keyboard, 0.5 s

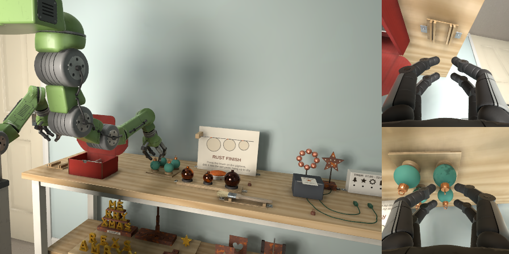R -160 394 1443, 18 87 46, -93 0 37, 34, tips 18 -25 146, 18 25 147, -18 25 147, -18 -25 147. L -686 314 1433, 6 87 49, -99 0 12, 21, tips 18 19 147, 18 -19 146, -18 -19 147, -18 19 147. Base. Camera 477, 1 16 99, 100 -5 0

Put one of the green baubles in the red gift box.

R> x16 thumb 0 7 0 index 0 -8 0 middle 0 -8 0 ring 0 8 0
